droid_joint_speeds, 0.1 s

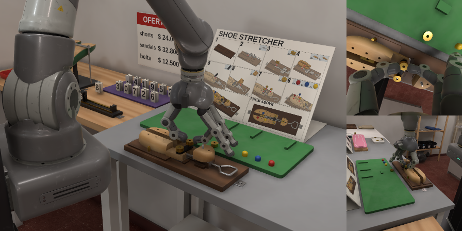R joints -46 21 -43 130 13 43 27, 452 43 53, 0 0 -100, 59 -81 0, 15, tips 0 -21 158, 30 112 168, 0 17 159, -30 114 166. Torso joints 745. Camera -159 -745 547, 53 75 -39, 82 -57 1

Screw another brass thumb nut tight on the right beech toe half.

[0.32, -0.08, 0.38, 0.00, -0.24, -0.06, -1.65, 0.88, 0.000, 0.000, 0.000, 0.000, -0.012, 0.005, 0.000, 0.000, 0.000, 0.000, 0.000, 0.000, -0.001]
